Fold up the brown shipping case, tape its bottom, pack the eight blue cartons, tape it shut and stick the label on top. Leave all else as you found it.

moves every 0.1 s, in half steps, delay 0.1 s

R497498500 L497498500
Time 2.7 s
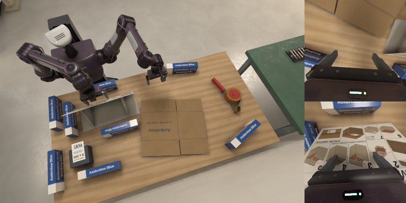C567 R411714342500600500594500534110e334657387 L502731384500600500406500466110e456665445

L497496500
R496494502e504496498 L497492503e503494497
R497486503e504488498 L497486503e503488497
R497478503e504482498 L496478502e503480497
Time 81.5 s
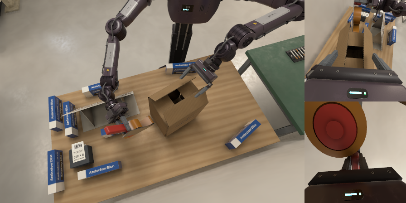C567 R466674285552500415570443543022e448650420 L539668338440571463447500585110e646609400

L489558494500500503500e481526485
L496554499
L502556501500500500500
R508496506 L500558503
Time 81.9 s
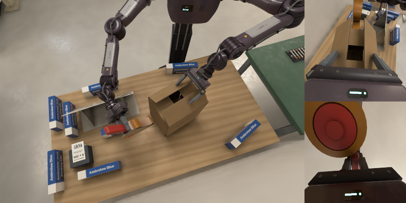C567 R466674285552501415570443543022e447649420 L535681336439570463447499585109e643614397

R517500514 L500558503
R528504520 L503552503
R534506522 L505536504
R536504522
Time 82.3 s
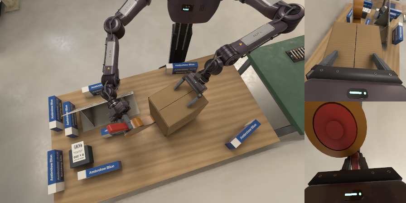C567 R469675288552501415570443542022e445650422 L534689335439569462447500585109e641620396

R533504519
R530500517500498500500
R521482512
R518464507
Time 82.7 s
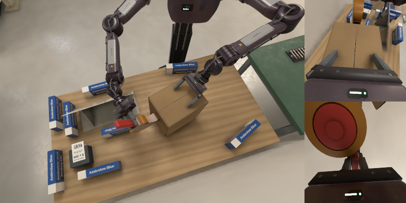C567 R475676292552500415571445543022e443650426 L534689335438568462447500585109e641620396

R512450504
R512448504
R510448503 L509526508
R509448502
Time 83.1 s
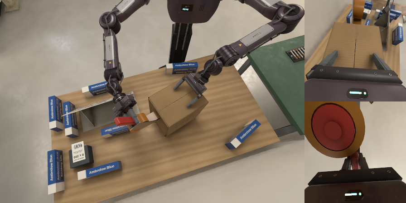C567 R476668292552501415571445543023e440647428 L534689335438568461447500585109e642620396

R504448498501500496500
R503448500500500497500
R513450506497498503500e494476501
R527458514497498507500
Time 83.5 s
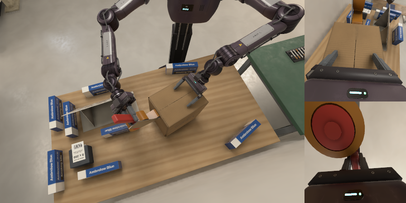C567 R476657292552500415571445543023e438643428 L534689335438568461447500585109e642620396

R535474520495500509500
R535488523491500511500
R534500522491500511500
R536506522493500512500
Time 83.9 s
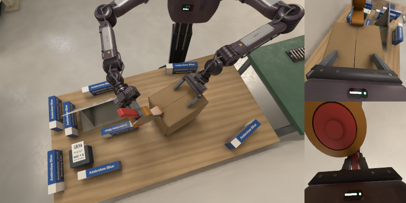C567 R483651296553500415575452546022e436640431 L534689335438568461447500585109e641620396

R560502533491500518500
R588498547487498526500
R606496560486498530500
R603492560481500533500e494490508
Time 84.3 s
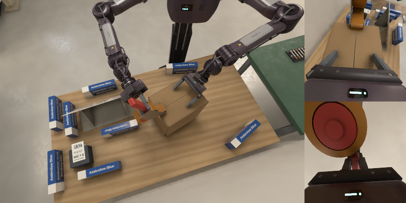C567 R493648303552499415580466550022e434638434 L533689335438569462447500585109e641620396

R593490554481498533500e498488499
R575498545486498527500e501494496 Le485496493
R540506524492500517500
R514512508
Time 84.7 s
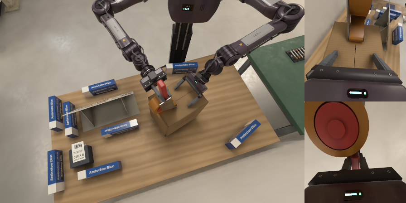C567 R513644315553499415585490552023e433636435 L534689335438568461447500585109e641620396

hold
hold
L525504507
L543486504505502494500
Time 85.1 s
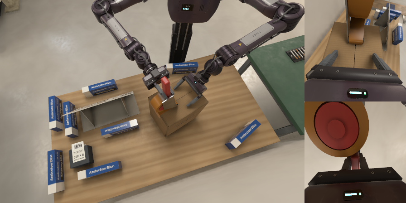C567 R514644316552499415585491552023e433636435 L534689335438568462447500585109e641619395

L558480472505510491500
L572482440506516489500
L577492426506518489500
L572498427506518489500
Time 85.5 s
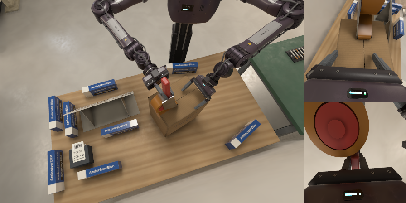C567 R515644315552499415585491552023e433636435 L546687329440574468453500588110e644616398

L555508441505514491500
L537518460502508494500
L520530478
R506514505499500507500 L509534489e478514490
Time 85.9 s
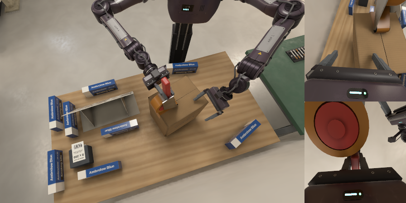C567 R515644315553499415585491552023e432636435 L558689316442578477463499593110e639616395

R535510523493500515500 L505530497500500497500
R565508540488500524500
R582510545487500528500
R588514547487500528500
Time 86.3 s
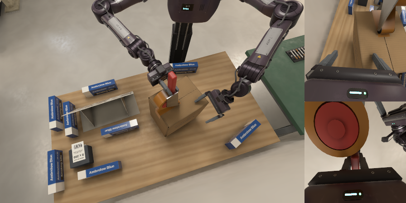C567 R521642321552499415585501552023e433636434 L558690314440578479464497593110e637616394

R588518547486500527500e521506468
R586520549486498527500e522504466
R589524552487498528500
R593528554486500530500
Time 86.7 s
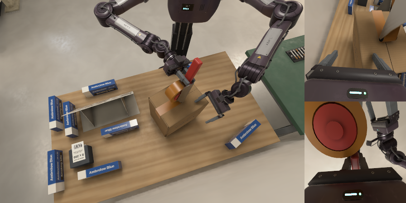C567 R540642331552498415583525550022e437637429 L558690314440577480464496593110e636617394

R602534559484500533500
R608538564482500535500e564520436
R609544565481500536500e582522430
R608546564480500538500e598524430
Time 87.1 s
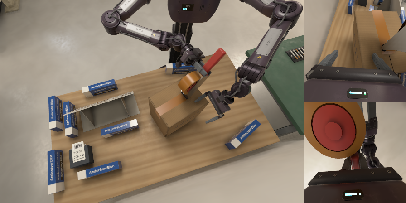C567 R560646344552499415572554543022e447640417 L558690314440578480464496593110e636617394

R603550563480500538500e610520434
R598550561480498535500e619516442
R584544552483498530500e613512455
R570536544486500524500
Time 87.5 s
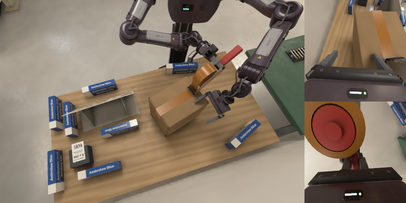C567 R583655357552499415551580531023e470643403 L558690314440577480464496593110e636616394

R557530538489500520500
R549526532492500517500
R540530527492500514500
R534536522489500517500
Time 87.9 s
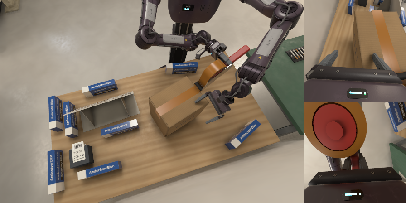C567 R596662365552501415537590523022e490646398 L559690314440577480464496593110e636617394

R522542515489500517500e530538511
R508544509492500514500e506552518
R494538501494500511500e489546517
R487530494494500508500e479538516
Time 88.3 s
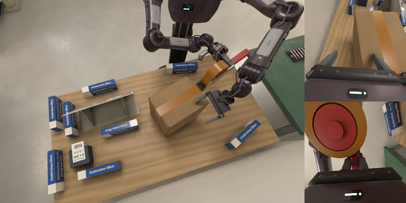C567 R602671369552500415527595517022e497653400 L559690314440577480464496593110e637616394

R487530494495500506500e475536518
R488534496496500505500e481538521
R491538498496500505500e487540523
R494544498
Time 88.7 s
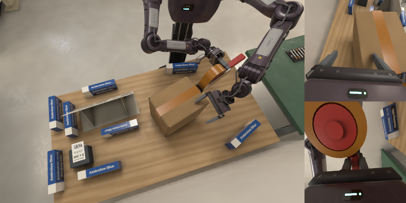C567 R600679368553500415524596515022e494662404 L559690314440577480464496593110e637616394

R494544495
R493532497
R489492494508502491500
R486446492517502473500
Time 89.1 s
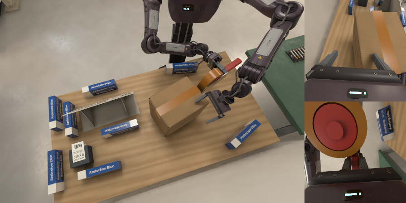C567 R600687368553500415523596514022e493668408 L559690314440577480464496593110e637617394

R480412489527500457500e463478491
R473394486531500448500e451474491
R470380483530500450500e448474494
R468374482526500454500e450476498
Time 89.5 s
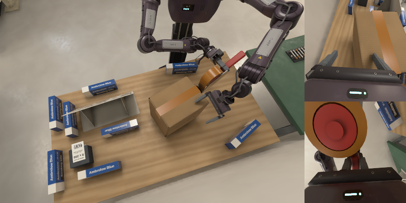C567 R596671365552501415551580532022e486665407 L559690314440577480464496593110e637616394

R469372481524500458500e453480501
R468378482521500461500e460494509
R471400485518500468500e470508515
R477428487514500476500e485516516
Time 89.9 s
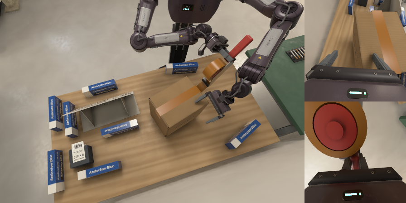C567 R589644361552501415573550545022e477662407 L559690314440577480464496593110e637617394

R486460492506500487500
R494486498
hold
hold
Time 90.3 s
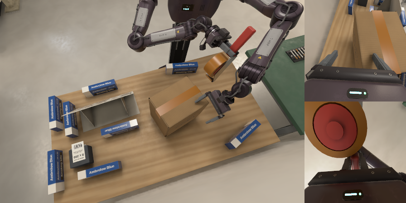C567 R586634359552500415579538548022e475664410 L559690314440577480464496593110e637616394

R499498502500500500500
R496498499 L503522503
R476500486501500498500 L503500503
R450500470503500497500 L503472503
R423500456503500493500e436522551 L499450502
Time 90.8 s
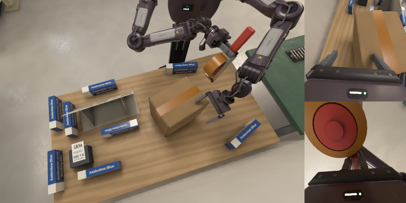C567 R584634358552501415579537549022e473665411 L559690314441578480464496593110e637616394

R405498449503500490500e425510555 L496446505
R395498446505500491500e425498552 L497466507
R393498442508500491500e432486546
R393500435506500489500e439478541
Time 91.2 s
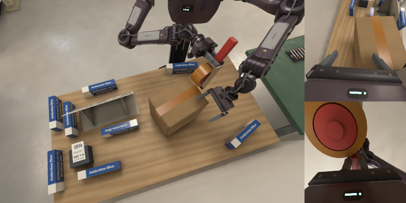C567 R565635346553500415581529550022e458668423 L559681314442579478463499593110e638611396

R395500433506500489500e448474535
R395496436508502486500e455474530
R395494439510502485500
R395494439510502485500
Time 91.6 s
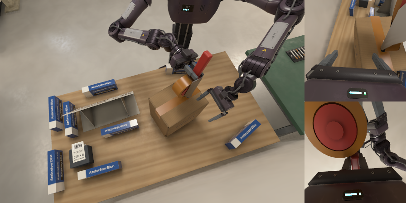C567 R542635331553500415584518552022e445663431 L559681313443579478463499593110e638611396

R395492439510502485500
R400492443508500483500
R407494446508500483500
R429496458507502488500
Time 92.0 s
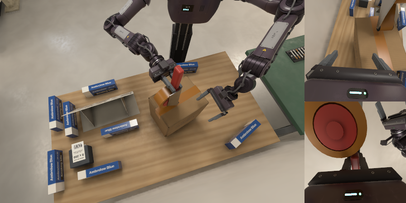C567 R519634317553500415585502553022e440659435 L559681314443579478463500593110e638611396

R452494474506502492500
R478494490
hold
hold
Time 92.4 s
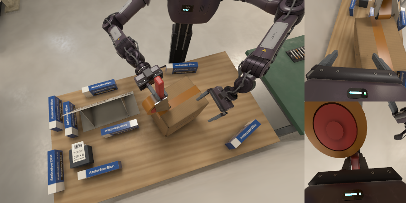C567 R507634310552501415585494552022e440658435 L559681313443579478463500593110e638611396

hold
R503496503
hold
R502496504498500499500
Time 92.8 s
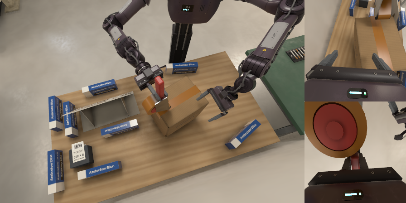C567 R507634310552501415585494552022e440658435 L559681314443579478463500593110e638611396

L501498506
hold
hold
hold
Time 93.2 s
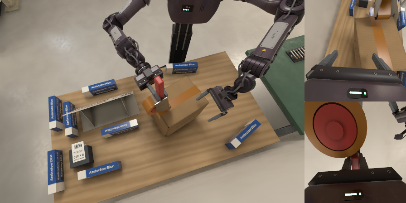C567 R507634310552500415585493552022e440658435 L558681314443579478463500593110e638611396

hold
B501499506
B503498517
B504497529
B506496540
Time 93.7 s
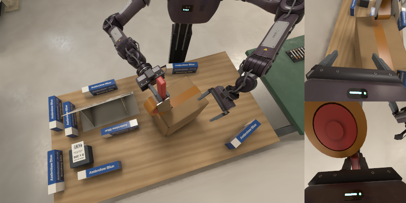C567 R510634309554500416584493554022e441658432 L562681314443579476461500592110e640611397

B508495550
B509495558
B510494565
B511493571
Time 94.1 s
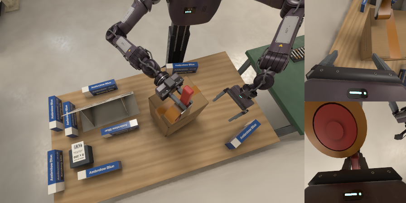C567 R535634300566500425575493566022e448658412 L585681313447579468448500586110e649611407

B512493575
B512493576
B512493575
B512493574
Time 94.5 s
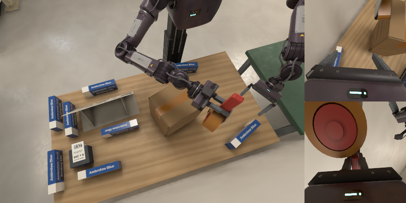C567 R573634295581500441559493581022e463658385 L619681319456579457430500572110e661611425

B511494570
B510494564
B509495556
B507495548
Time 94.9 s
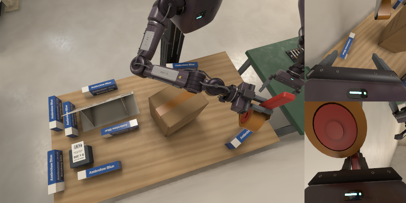C567 R611634299592500460540493591022e484658363 L651681331466579449417499555110e669611444

B505496537
B504497526
B502499514
hold
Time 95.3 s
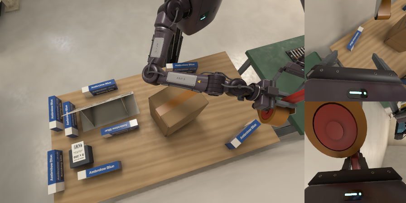C567 R631634304596500471529493596022e497658353 L666681341472579445411499545110e671611456

hold
hold
hold
hold
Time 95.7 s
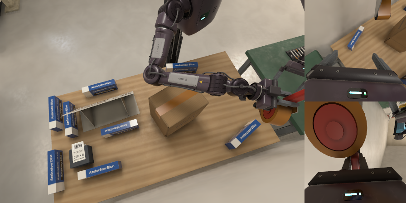C567 R632634305596500472528493596022e498658352 L667681342472579445410500544110e671611456

hold
hold
hold
hold
R499506504e508510499 L499506504e496512492
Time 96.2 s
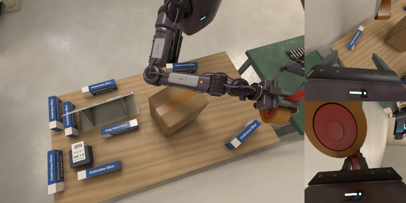C567 R632634305596500472528493596022e498658352 L667681342472579445410499544110e671611456

R499522504e510526498 L499524504e496530489
R500538503e508540499 L499540504e496544489
R500544503e508544499 L500544503e496546489
R499540504e507542498 L500540503e496544492
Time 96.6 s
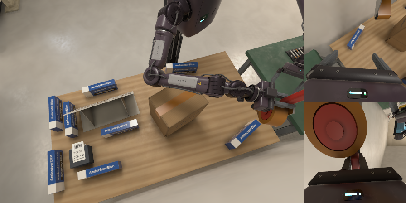C567 R632639305596500472528493596022e498663352 L667687342472579445410499544110e671616456

R498528506e508540496 L499530504e496542492
R496510505 L498514506
hold
R499494504
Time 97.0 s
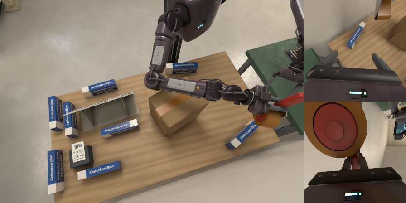C567 R632647305596500472528493596022e498671352 L667694342472579445410499544110e671623456

hold
hold
R501520518487496513500
R500546538475492528500
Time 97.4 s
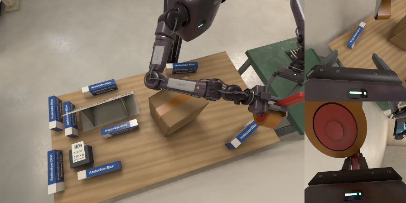C567 R632646305596500472528493596022e498670352 L667694342472579445410500544110e671623456

R499572558462488541500
R498590573450482552500
R497604580445478559500
R498608583445476561500 L500498503
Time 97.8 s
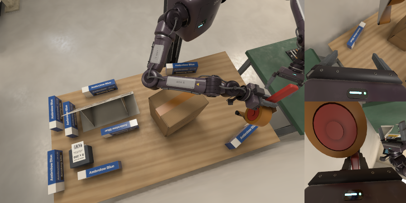C567 R632662316595522478516527595022e495666351 L667694342472579445410500544110e671623456

R496612584445470561500
R495610583448462561500
R495610583452456559500
R492608583455452559500e572492484
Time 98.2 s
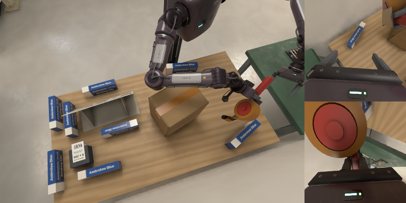C567 R631687333581555482475561575022e500663349 L667694342472579445410500544110e671623456

R492606583459446557500e581492486
R490604582463442555500e593496493
R489606584469438555500e600500501
R488604585473434553500
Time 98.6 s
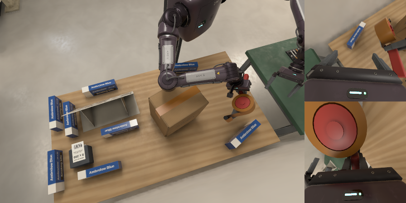C567 R630712351557581490425557534022e517663346 L667694342472579445410500544110e671623456

R488602585481432549500e611496518
R488600585487430548500e619472521
R490592576490434544500e621462531
R490578564491440539500e611472543
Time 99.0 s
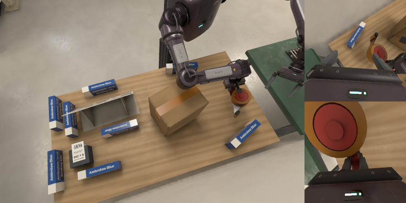C567 R628736370524597500405524481022e541660349 L667694342472579445410500544110e671623456

R490558548493454528500e587490545
R492540532495470516500
R495536516497486507500
R495542506
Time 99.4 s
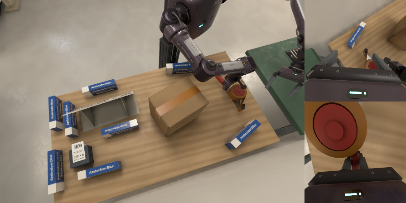C567 R626751381500600500415501447022e560657358 L668694343472579445410499544110e671623456

R496546499
R498542499
R499530502
R499520502
